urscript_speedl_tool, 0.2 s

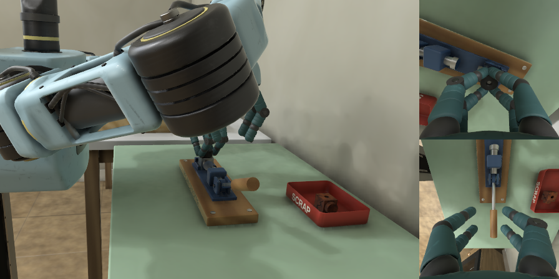R 46 150 597, 0 100 0, 97 0 24, 43, tips 19 -29 131, 19 30 131, -19 29 131, -19 -29 131. L 7 253 804, 0 100 0, -57 0 82, 0, tips 19 5 129, 19 -7 130, -19 -9 130, -19 7 131. Base. Camera 1186, 2 27 96, 100 -6 0

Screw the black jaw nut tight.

speedl(in_tool([0.000, 0.000, 0.000, 0.00, 0.00, 0.00]), a=5) # right
rq_move(158) # right
set_thumb([0.000, 0.000, 0.000]) # right
set_index([0.000, 0.000, 0.000]) # right
set_middle([0.000, 0.000, 0.000]) # right
set_ring([0.000, 0.000, 0.000]) # right
speedl(in_tool([0.000, 0.001, -0.004, 0.00, 0.00, -0.11]), a=5) # left
rq_move(254) # left
set_thumb([-0.001, 0.025, 0.007]) # left
set_index([0.000, -0.031, 0.019]) # left
set_middle([0.000, -0.032, 0.016]) # left
set_ring([0.000, 0.035, 0.014]) # left
set_base([0.000, 0.000, 0.00])
